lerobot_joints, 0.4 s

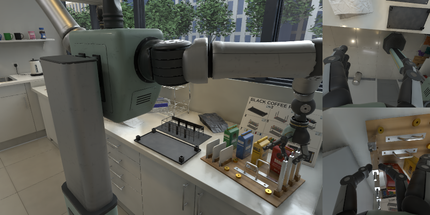R joints 97 58 -123 80 -63 8 34, 540 -473 166, 1 0 -100, 19 98 0, 12, tips 0 -17 145, 23 100 132, 0 12 147, -23 100 132. L joints 21 141 -8 120 -79 50 -158, 307 467 551, 0 0 -100, 0 -100 0, 126, tips 0 76 145, 23 -74 147, 0 -74 147, -23 -74 147. Torso joints 872. Base. Camera -341 -598 661, 67 66 -34, 70 -71 -2
{"right_j1.pos": 97.1, "right_j2.pos": 57.7, "right_j3.pos": -123.1, "right_j4.pos": 79.6, "right_j5.pos": -63.1, "right_j6.pos": 8.2, "right_j7.pos": 34.0, "right_grip.pos": 9, "right_thumb_x.pos": 0.0, "right_thumb_y.pos": -17.4, "right_thumb_z.pos": 144.9, "right_index_x.pos": 23.0, "right_index_y.pos": 99.6, "right_index_z.pos": 131.9, "right_middle_x.pos": 0.0, "right_middle_y.pos": 11.9, "right_middle_z.pos": 146.8, "right_ring_x.pos": -23.0, "right_ring_y.pos": 99.6, "right_ring_z.pos": 131.8, "left_j1.pos": 21.1, "left_j2.pos": 140.7, "left_j3.pos": -7.6, "left_j4.pos": 120.5, "left_j5.pos": -78.7, "left_j6.pos": 49.8, "left_j7.pos": -157.7, "left_grip.pos": 100, "left_thumb_x.pos": 0.0, "left_thumb_y.pos": 75.7, "left_thumb_z.pos": 144.9, "left_index_x.pos": 23.0, "left_index_y.pos": -74.0, "left_index_z.pos": 146.6, "left_middle_x.pos": 0.0, "left_middle_y.pos": -74.0, "left_middle_z.pos": 146.6, "left_ring_x.pos": -23.0, "left_ring_y.pos": -74.0, "left_ring_z.pos": 146.5, "t1.pos": 871.6, "forward.pos": 0.0, "left.pos": 0.0, "turn_left.pos": 0.0}

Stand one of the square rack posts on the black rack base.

{"right_j1.pos": 98.2, "right_j2.pos": 58.3, "right_j3.pos": -122.8, "right_j4.pos": 80.4, "right_j5.pos": -64.4, "right_j6.pos": 8.2, "right_j7.pos": 34.0, "right_grip.pos": 0, "right_thumb_x.pos": 0.0, "right_thumb_y.pos": -4.4, "right_thumb_z.pos": 139.9, "right_index_x.pos": 23.0, "right_index_y.pos": 90.9, "right_index_z.pos": 138.4, "right_middle_x.pos": 0.0, "right_middle_y.pos": -7.4, "right_middle_z.pos": 137.9, "right_ring_x.pos": -23.0, "right_ring_y.pos": 90.9, "right_ring_z.pos": 138.4, "left_j1.pos": 21.2, "left_j2.pos": 140.7, "left_j3.pos": -7.7, "left_j4.pos": 120.5, "left_j5.pos": -78.7, "left_j6.pos": 49.8, "left_j7.pos": -157.7, "left_grip.pos": 100, "left_thumb_x.pos": 0.0, "left_thumb_y.pos": 75.7, "left_thumb_z.pos": 144.9, "left_index_x.pos": 23.0, "left_index_y.pos": -74.0, "left_index_z.pos": 146.6, "left_middle_x.pos": 0.0, "left_middle_y.pos": -74.0, "left_middle_z.pos": 146.6, "left_ring_x.pos": -23.0, "left_ring_y.pos": -74.0, "left_ring_z.pos": 146.6, "t1.pos": 871.7, "forward.pos": 0.1, "left.pos": -0.1, "turn_left.pos": 0.0}
